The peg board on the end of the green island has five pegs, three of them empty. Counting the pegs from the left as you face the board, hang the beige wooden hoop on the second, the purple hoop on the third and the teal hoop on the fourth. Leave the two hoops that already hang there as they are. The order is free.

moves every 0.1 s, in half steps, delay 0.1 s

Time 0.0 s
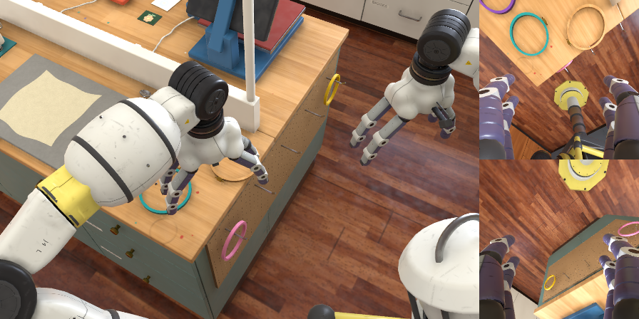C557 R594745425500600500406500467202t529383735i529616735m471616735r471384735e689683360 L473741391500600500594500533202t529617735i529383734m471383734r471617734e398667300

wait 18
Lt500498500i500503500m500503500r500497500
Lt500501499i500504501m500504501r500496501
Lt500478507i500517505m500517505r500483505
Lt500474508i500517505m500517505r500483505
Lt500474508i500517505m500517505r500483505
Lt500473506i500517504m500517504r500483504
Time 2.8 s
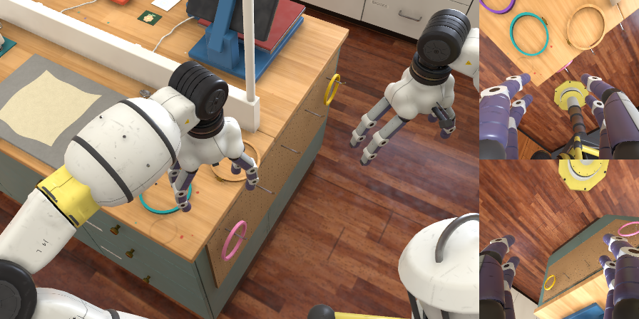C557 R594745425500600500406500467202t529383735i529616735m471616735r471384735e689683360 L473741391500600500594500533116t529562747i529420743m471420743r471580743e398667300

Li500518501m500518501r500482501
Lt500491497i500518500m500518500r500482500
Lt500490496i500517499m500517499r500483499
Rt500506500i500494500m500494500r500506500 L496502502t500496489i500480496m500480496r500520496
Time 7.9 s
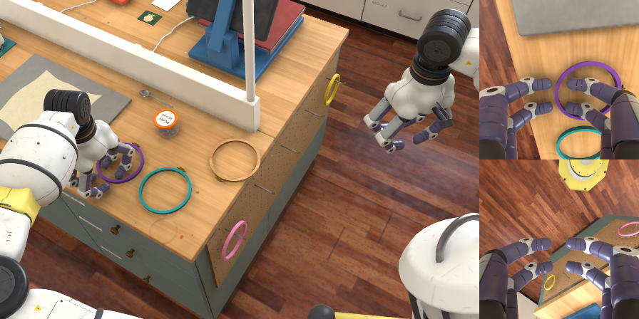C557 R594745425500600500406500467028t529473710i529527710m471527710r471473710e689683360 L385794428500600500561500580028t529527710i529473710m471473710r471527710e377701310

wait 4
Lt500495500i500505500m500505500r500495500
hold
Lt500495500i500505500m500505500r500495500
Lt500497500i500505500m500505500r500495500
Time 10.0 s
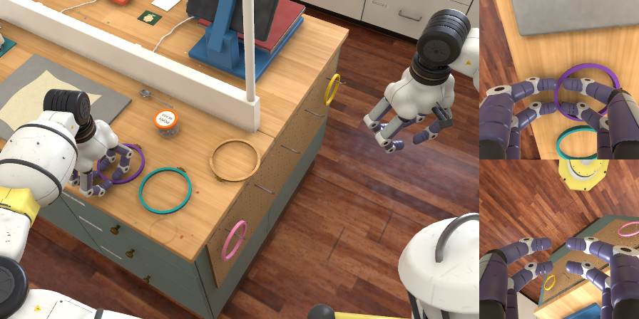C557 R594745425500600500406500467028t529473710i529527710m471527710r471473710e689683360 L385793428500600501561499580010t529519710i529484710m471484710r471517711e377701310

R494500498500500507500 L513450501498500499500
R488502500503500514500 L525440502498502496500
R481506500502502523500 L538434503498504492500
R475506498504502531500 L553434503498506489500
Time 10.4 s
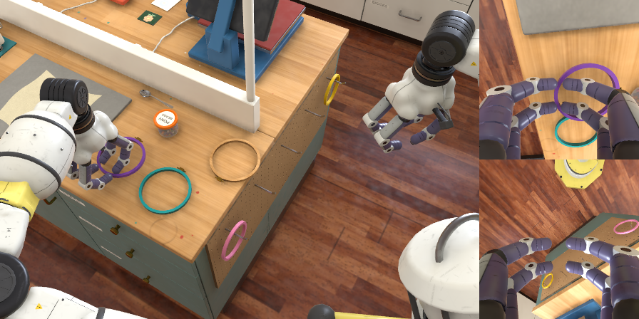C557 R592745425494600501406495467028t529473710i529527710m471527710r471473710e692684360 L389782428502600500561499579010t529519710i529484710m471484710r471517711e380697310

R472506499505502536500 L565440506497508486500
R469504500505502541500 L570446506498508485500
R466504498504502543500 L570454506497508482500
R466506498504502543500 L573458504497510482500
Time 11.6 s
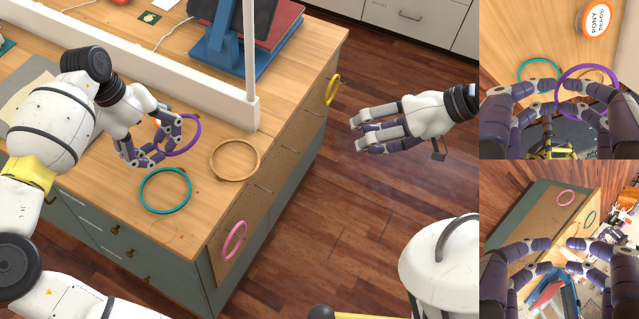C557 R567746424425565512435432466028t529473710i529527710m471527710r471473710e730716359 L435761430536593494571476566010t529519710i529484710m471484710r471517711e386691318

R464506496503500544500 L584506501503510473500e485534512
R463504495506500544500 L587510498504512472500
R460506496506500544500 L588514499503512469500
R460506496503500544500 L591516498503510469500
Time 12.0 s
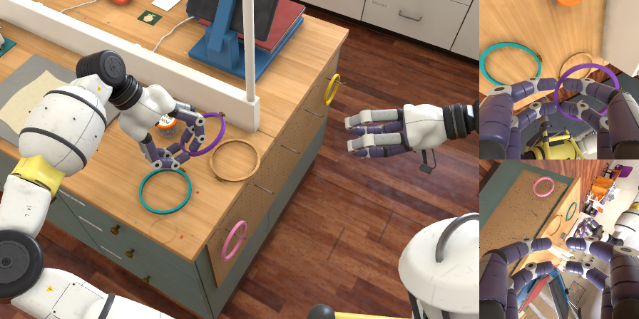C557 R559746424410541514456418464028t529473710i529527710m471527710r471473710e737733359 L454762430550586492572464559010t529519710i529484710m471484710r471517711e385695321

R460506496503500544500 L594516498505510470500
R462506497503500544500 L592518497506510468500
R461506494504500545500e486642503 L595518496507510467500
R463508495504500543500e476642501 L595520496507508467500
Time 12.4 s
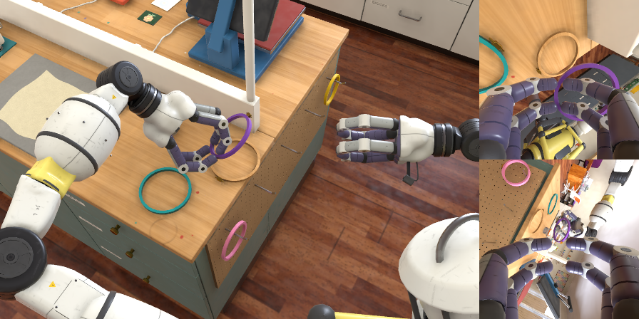C557 R550745423402514515481410462028t529473710i529527710m471527710r471473710e737755361 L474764429565575489568448552010t529519710i529484710m471484710r471517711e383701325

R466508498503500540500e461650499 L590518496507508467500
R466506498503500540500e447664495 L589514494509508468500
R468508499504500538500e435670487 L585514497508506469500
R468510499503500537500e421676479 L584512494508504469500
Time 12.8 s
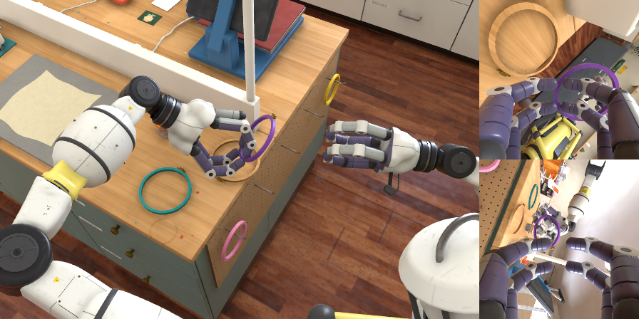C557 R543745423402489515504409459028t529473710i529527710m471527710r471473710e730781362 L493767428578561487560433544010t529519710i529484710m471484710r471517711e383708329

R469508500501502536500 L584508494509504468500
R471508498502502534500 L580508494509504470500
R477506499502502530500 L566506497507502474500
R486506500501500522500 L547502497505502482500
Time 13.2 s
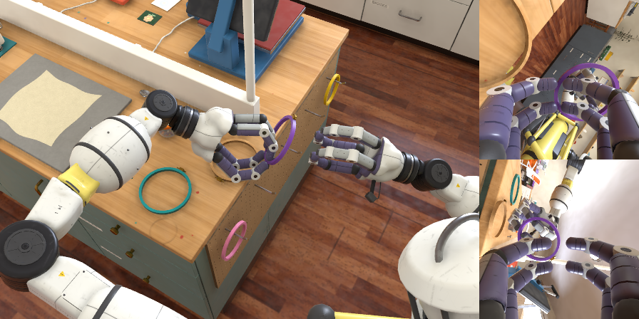C557 R537746423406468514523413457028t529473710i529527710m471527710r471473710e714812357 L511768426588546486548421538010t529519710i529484710m471484710r471517711e383714334

R493502500500500514500 L524502499503500488500
L510500499
hold
R498500499
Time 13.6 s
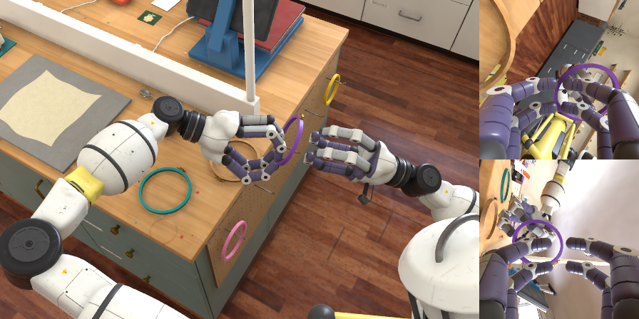C557 R536746423409461513530415457028t529473710i529527710m471527710r471473710e703827352 L516768426590540486543417537010t529519710i529484710m471484710r471517711e383717336

hold
hold
R481492504
R463482510
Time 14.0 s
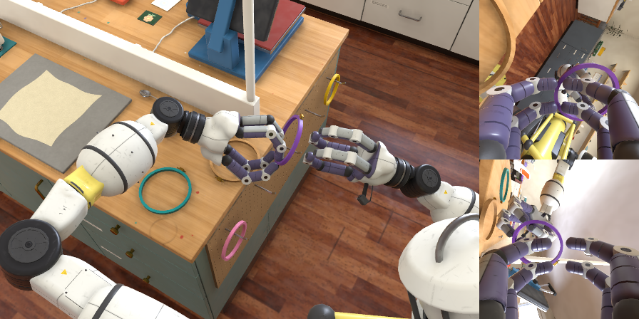C557 R536746423409460514530415457028t529473710i529527710m471527710r471473710e702827352 L516768426591540486542417537010t529519710i529484710m471484710r471517711e383717336

R449476510
R451478510
R461484509
R475488506
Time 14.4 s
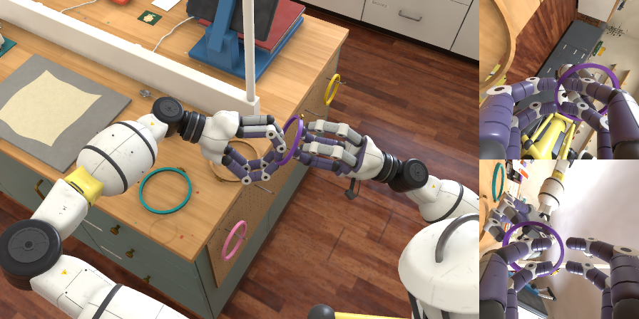C557 R526741425409460513531415457028t529473710i529527710m471527710r471473710e695824357 L516768426591540486542417537010t529519710i529484710m471484710r471517711e383717336

R489494502
L498500499
hold
hold
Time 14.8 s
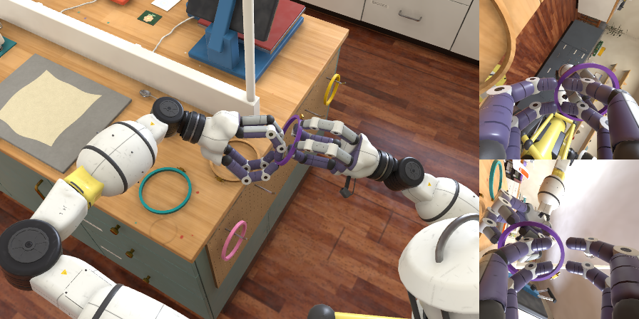C557 R524740425409460514531415457028t529473710i529527710m471527710r471473710e693822359 L516768426591540486542417537010t529519710i529484710m471484710r471517711e383717336

Rt500505500i500495500m500495500r500505500
hold
Rt500505500i500495500m500495500r500505500
Rt500503500i500495500m500495500r500505500
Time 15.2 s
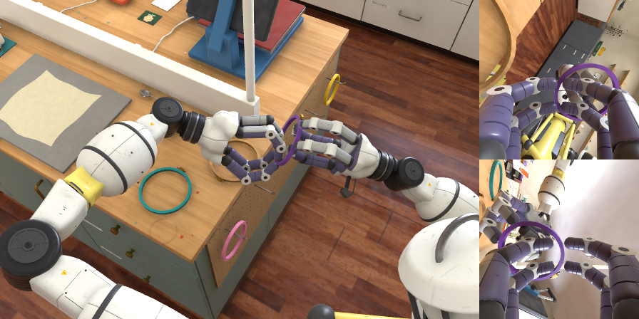C557 R524740425409460514530415457020t529478710i529523710m471523710r471477710e693822359 L516768426591540486542417537010t529519710i529484710m471484710r471517711e383717336

Rt500503500i500495500m500495500r500505500
Rt500503500i500495500m500495500r500505500
Rt500503500i500495500m500495500r500501500
Rt500504500i500501500m500495500r500499500
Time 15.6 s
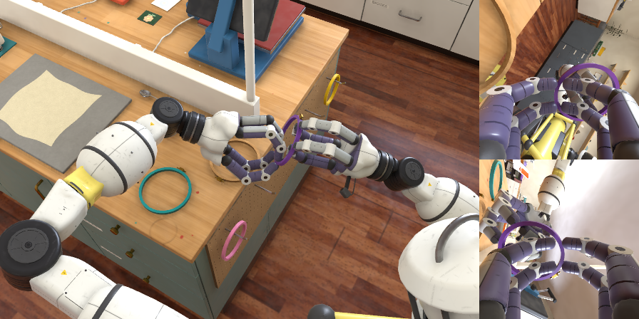C557 R524740425409460514531415457012t529481710i529518711m471517710r471481711e693822359 L516768426591540486542417537010t529519710i529484710m471484710r471517711e383717336

Rt500504500m500501500
Rt500499500i500498499m500499499r500502499
Rt500501498i500493497m500494497r500507497
Rt500504496i500488494m500489494r500511494 Li500511494m500511495r500487493
Rt500506496i500488494m500489494r500512494
Rt500507496i500488494m500489494r500512494
Rt500505497i500490495m500491495r500510495
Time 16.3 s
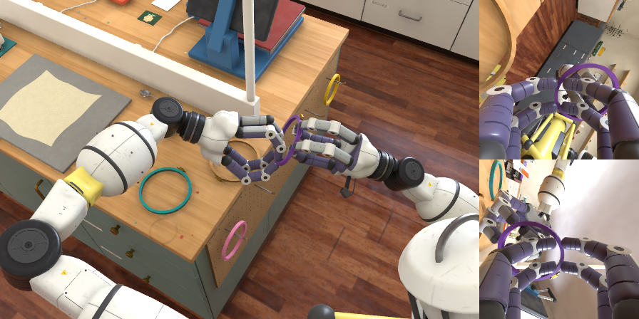C557 R524740425409460514530415457008t529483710i529516710m471515710r471482710e693821359 L515768426591540486542417537010t529519710i529484710m471484710r471517711e383717336

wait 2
Lt500496497i500506497m500506497r500493496
Rt500506497i500489494m500490495r500511495 Lt500500501i500501500m500501500r500499500
Ri500488494m500489495 Lt500502500i500498500m500498500r500502500
Lt500505500i500495500m500495500r500505500
Lt500510501i500489500m500489500r500511500
Lt500507500i500490500r500511500
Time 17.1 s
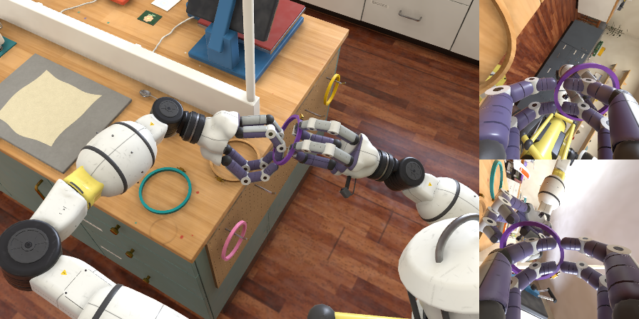C557 R524740425409461514530415457007t529483710i529515709m471514709r471482710e694821359 L516768426591540486542417537016t529522711i529481710m471481710r471520711e383717336

Lt500503500i500494500m500494500r500506500
hold
Lt500499500
hold
Lr500499500
Rt500507496i500490495m500491495r500512493
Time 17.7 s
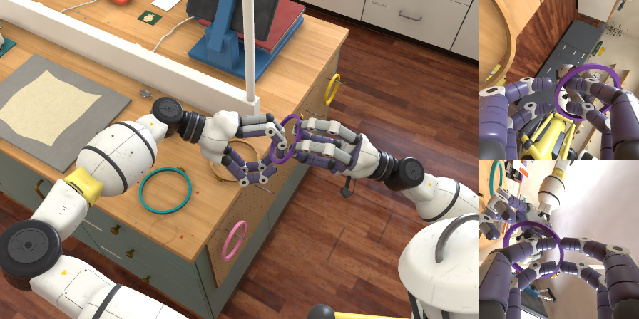C557 R524740425409460514530415457006t529483710i529515709m471514709r471482711e693822359 L516768426591540486542417537028t529527711i529473710m471473710r471528711e383717336

R504502500 L494498501
R513506499 L482492503
R526514500498502499500 L469484504502500504500
R538524500497504498500 L465478504504502512500
R549534505493504496500 L467476503506502520500
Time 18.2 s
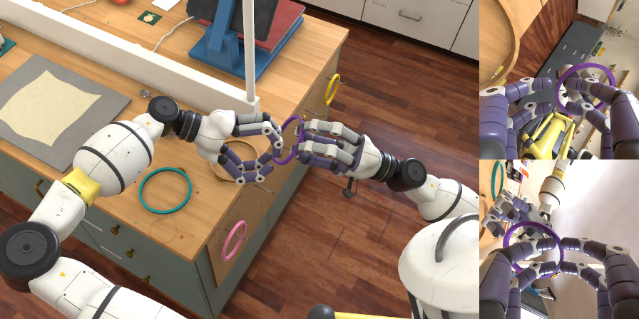C557 R526742425409461514530415457006t529483710i529515709m471514709r471482710e696822358 L512766427590541487543417536028t529527711i529473710m471473710r471527711e382717334

R555546511492506495500 L469478504509504527500
R555556518488508493500 L468484506512506534500
R548566521486510491500 L467490507511506538500
R543570525485512490500 L466498509512506541500
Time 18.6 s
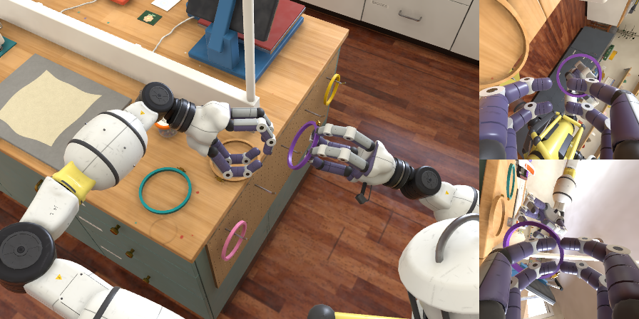C557 R537751427409465522524411461006t529483710i529515709m471514709r471482710e709821354 L505763428582555488556423530028t529527711i529473710m471473710r471527711e383710332

R535578527485512490500 L459506512511508542500e534440510
R529580533483512489500 L456514517511508542500
R524586537483514489500 L453520518509508541500
R520586539481516488500 L452522517509508541500
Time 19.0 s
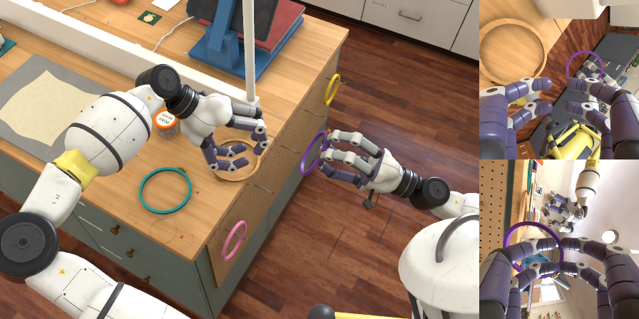C557 R545767434409474533516406470006t529483710i529515709m471514709r471482710e721817350 L495765430564576491576439522028t529527711i529473710m471473710r471527711e389699332

R511588538480516490500 L449524520509508541500
R507586545479518489500e522438526 L448526522511508542500
R502590546480518487500e514426535 L447526521511508542500
R498590548478518486500t500507495i500491496m500491496r500513493e504418543 L447526521508508543500
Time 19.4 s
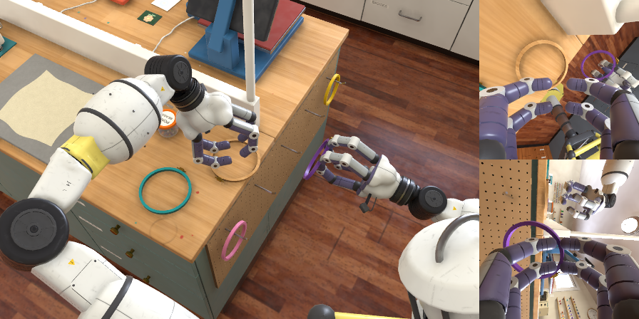C557 R548786443413484546508402482006t529483710i529515709m471514709r471482710e726812351 L484771434541591493591460514028t529527711i529473710m471473710r471527711e396689335

R492590550478520486500e490422546 L446524522508508543500
R489584547477520488500e478426550 L452522520508508540500
R488570542481518488500e473434547 L457516516508508536500
R489554536483516489500e474440541 L466512512505506529500
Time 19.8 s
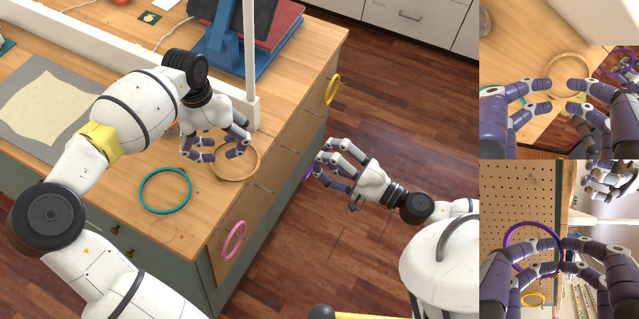C557 R547804453419497559501400495006t529483710i529515709m471514709r471482710e724803357 L472776439515599497599485507028t529527711i529473710m471473710r471527711e405680337

R491536525488510493500e480450532 L477508509503504521500
R493518512492506495500e488460523 L489504507504502512500
L494500501503500507500
hold
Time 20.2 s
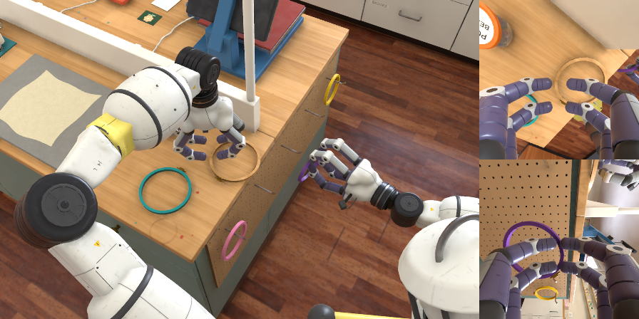C557 R546814459424504565497400503006t529483710i529515709m471514709r471482710e719798362 L466778441501600499600499503028t529527711i529473710m471473710r471527711e410676339

R500500500499500497500
R500500500
R489498507 L500508500
R468498517 L500520500
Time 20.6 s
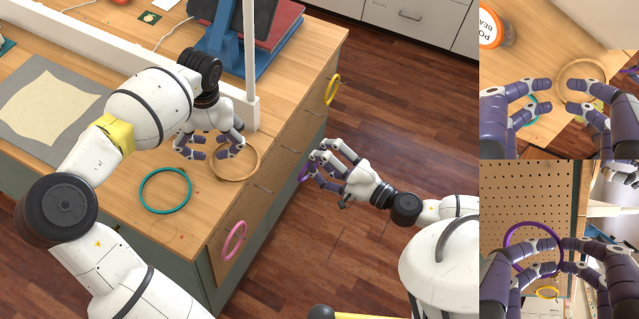C557 R546814459424506565496400504006t529483710i529515709m471514709r471482710e719795363 L466778441500600500600500503028t529527711i529473710m471473710r471527711e410675339

R449500529 L498532499
R437502536 L498538499
R437502536e431496527 L499538497
R442506532 L498538499
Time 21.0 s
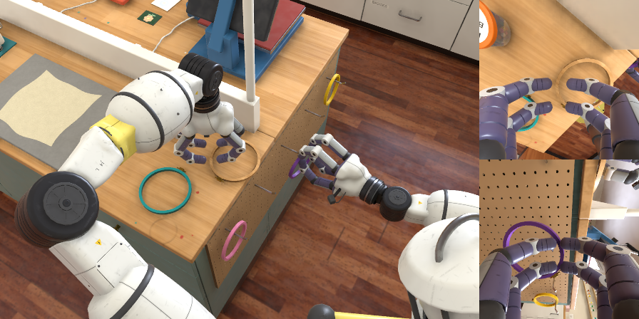C557 R537814465424506565496400504006t529483710i529515709m471514709r471482710e710796367 L466783441499600499600501503028t529527711i529473710m471473710r471527711e410676340

R456514524 L498536499
R474528515 L499532497
R489530507 L501526498
R494526501 L500518500
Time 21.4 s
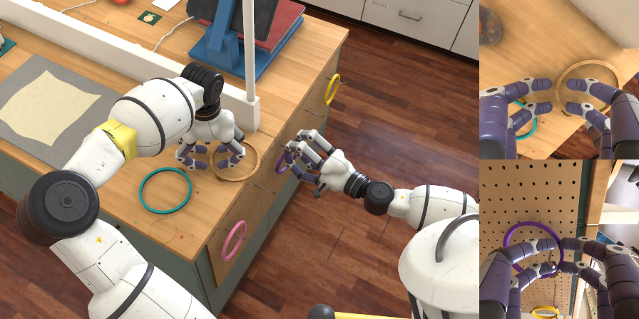C557 R527816470424506565495400504006t529483710i529515709m471514709r471482710e699798370 L466791440499600499600501503028t529527711i529473710m471473710r471527711e409678342

R497516501 L498512499
hold
hold
L500502500
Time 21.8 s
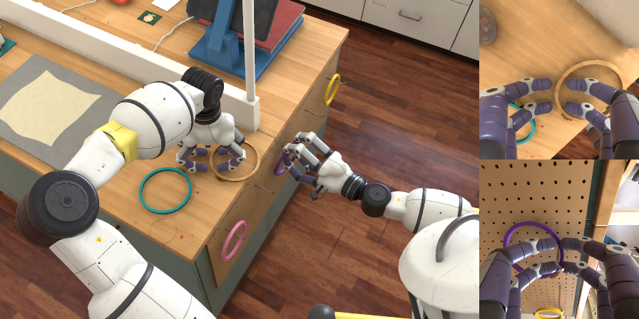C557 R526820471424506565495400504006t529483710i529515709m471514709r471482710e697802369 L466793440500600500600500503028t529527711i529473710m471473710r471527711e409679342

hold
Rt500504497i500496498m500496498r500507496 Lt500495500i500505500m500505500r500495500
Rt500499500i500499500m500499500r500501500
Rt500498500i500502500m500502500r500498500 Li500505500r500495500
Rt500496500i500504500m500504500r500496500 Lt500497500i500505500m500505500r500495500
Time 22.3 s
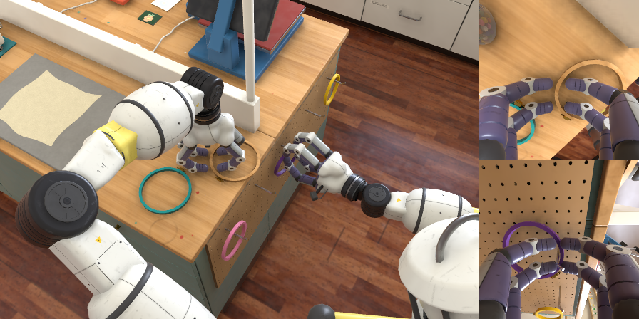C557 R526820471424506565495400504007t529482710i529515710m471515710r471482710e697802369 L466794440500600500600500503021t529523710i529476710m471476710r471523710e409679342

Rt500490501i500511500m500512500r500490499 Lt500497500i500505500m500505500r500495500
Rt500490501i500512500m500513500r500490499 Li500505500m500505500r500495500
Rt500495500i500508501m500508501r500494500 Lt500497500i500505500m500505500r500495500
Rr500499501 Lt500496500i500505500m500505500r500495500
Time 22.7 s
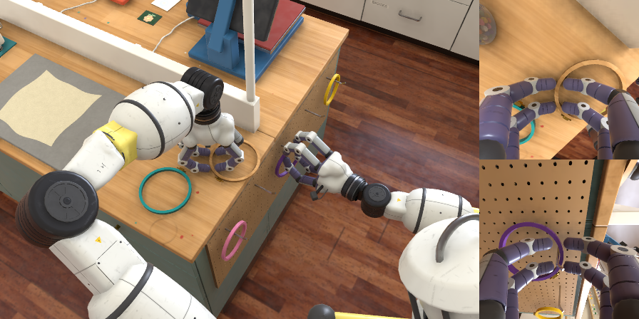C557 R526820471424506565495400504026t529473711i529524710m471524710r471474710e697802369 L466794440500600500600500503012t529520710i529482710m471482710r471518710e409679342

Rt500502500 Li500505500m500505500r500499500
Lt500500499i500502499m500502499r500498499
Rr500501500 Lt500497497i500506496m500506496r500493496
Lt500494495i500510493m500510493r500488493
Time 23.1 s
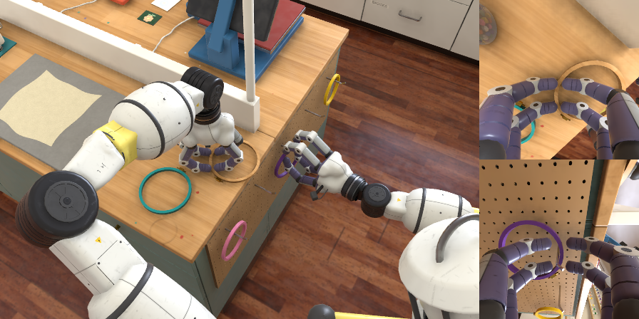C557 R526820471424506565495400504029t529473711i529527711m471527711r471472711e697802369 L466793440500600500600500503008t529518711i529484711m471485711r471516711e409679342

Lt500493496i500511493m500511493r500487493
hold
R507500497 L500498500
R518500490 L500492500
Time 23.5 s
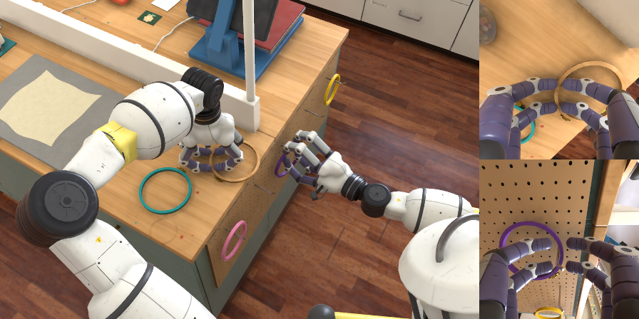C557 R526820471424506565495400504029t529473711i529527711m471527711r471473711e697802369 L466794440500600500600500503008t529518710i529485710m471484710r471516710e409679342

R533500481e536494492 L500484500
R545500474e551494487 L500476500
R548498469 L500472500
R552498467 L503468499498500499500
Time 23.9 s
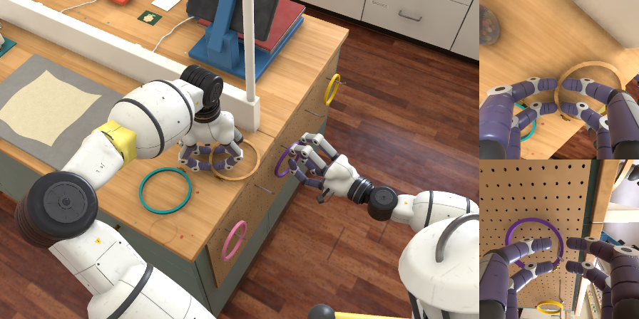C557 R533820467425506566495400504028t529473711i529527711m471527711r471473711e704801367 L466791440500600500600500503008t529518710i529485710m471484710r471516710e409679341

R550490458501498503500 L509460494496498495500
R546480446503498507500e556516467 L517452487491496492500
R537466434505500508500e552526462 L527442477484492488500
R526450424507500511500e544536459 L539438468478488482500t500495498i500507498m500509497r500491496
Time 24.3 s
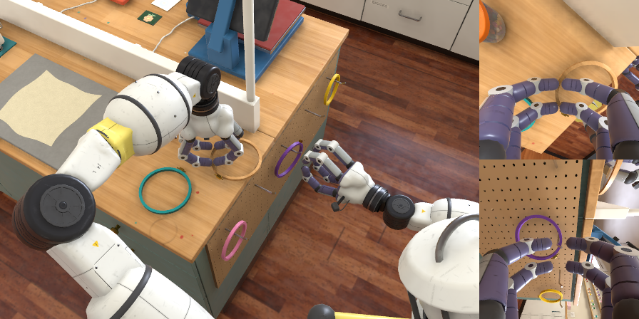C557 R543818458424505565497400504028t529473711i529527711m471527711r471473711e716801362 L467783439503600498600497505000t529514708i529491706m471489707r471510707e409677339

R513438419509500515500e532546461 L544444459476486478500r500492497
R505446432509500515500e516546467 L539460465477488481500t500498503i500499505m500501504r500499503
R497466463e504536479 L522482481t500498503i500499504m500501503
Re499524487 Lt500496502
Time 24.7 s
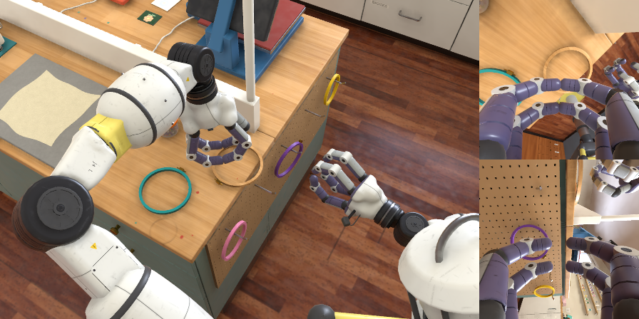C557 R547807443425496566504400499028t529473711i529527711m471527711r471473711e724807355 L476771431517597485598485515000t529513709i529492708m471490709r471511709e408677339

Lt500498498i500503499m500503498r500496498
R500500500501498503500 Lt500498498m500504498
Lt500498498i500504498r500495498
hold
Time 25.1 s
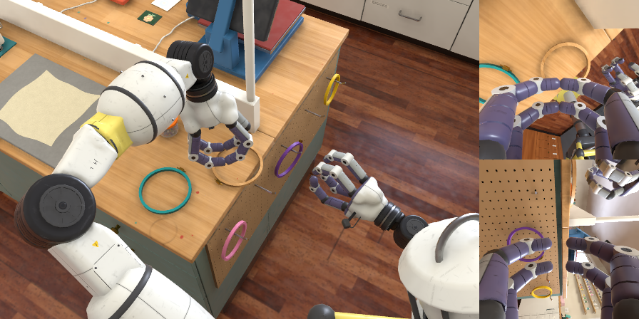C557 R547805442425494566506400498028t529473711i529527711m471527711r471473711e723809354 L477771430518597482597484516000t529513711i529491710m471489711r471511711e409678340

R500500500500500500500 Lm500504498
L495504504503504502500t500500498i500500499m500501498r500499498
L492508509507510504500t500507500i500491500m500493499r500508499
L486512515512516507500t500514502i500484501m500485500r500515500
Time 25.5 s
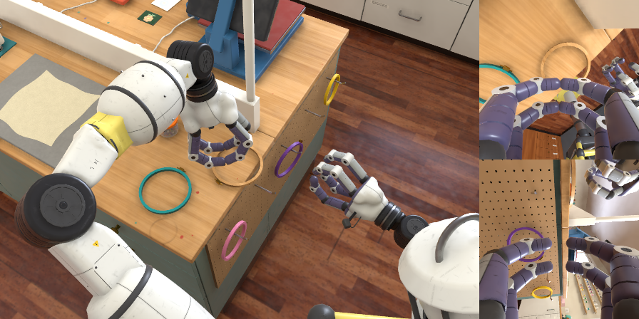C557 R547805442425494566506400499028t529473711i529527711m471527711r471473711e723809354 L477771430518597483598485515000t529513711i529491710m471489711r471511711e409678340

L482514517515520510500t500513500i500483501m500485501r500516500
L481516519516522512500
L479518522518524513500i500496500m500496500r500504500
L480518520516524512500
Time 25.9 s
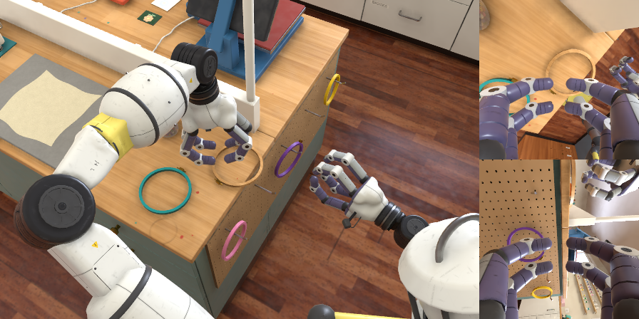C557 R547805442425494566506400498028t529473711i529527711m471527711r471473711e723809354 L473774434510599490599490500027t529527711i529474711m471474711r471526711e409677339

L482514517514520511500
L485510512511514509500
L493506507507510507500
L496504502
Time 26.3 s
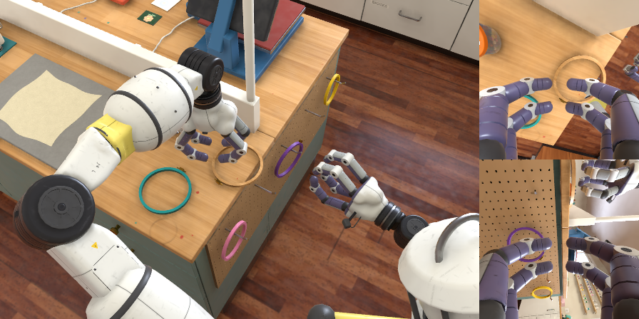C557 R547805442425494566506400499028t529473711i529527711m471527711r471473711e723809354 L469777438501600498599498485029t529527710i529473711m471473711r471527711e409677339

hold
hold
L497520501
L496540502
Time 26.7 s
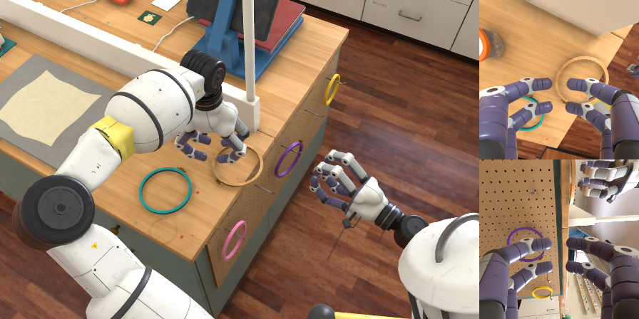C557 R547805442425494566506400498028t529473711i529527711m471527711r471473711e723809354 L468778439500600500599500483028t529527710i529473711m471473711r471527711e409677338

L496554502
L499556502
L500546500
L500536500
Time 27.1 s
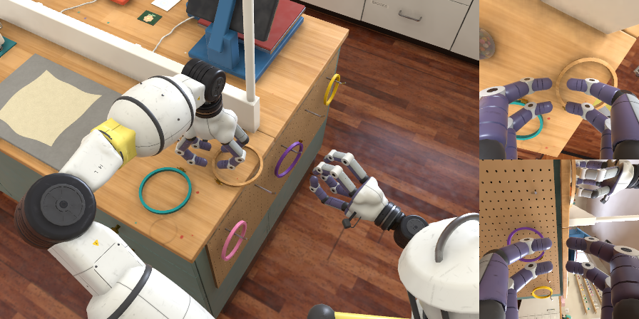C557 R547805442425494566506400499028t529473711i529527711m471527711r471473711e723809354 L468787439500600499599500483028t529527710i529473711m471473711r471527711e408679341

L500524500
L500516500
L500508500
hold
